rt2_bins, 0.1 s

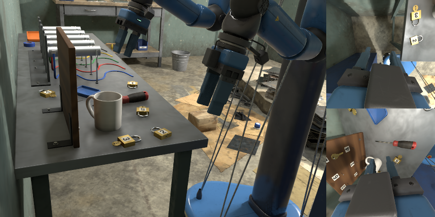R 552 -96 185, 36 11 -93, -87 -30 -38, 33. L 456 318 162, 29 5 -96, -14 -99 -9, 58. Camera 780 853 408, -34 -85 -39, -94 34 7

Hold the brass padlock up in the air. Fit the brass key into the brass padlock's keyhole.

0 134 129 130 122 127 140 166 128 128 128 115 128 168 98
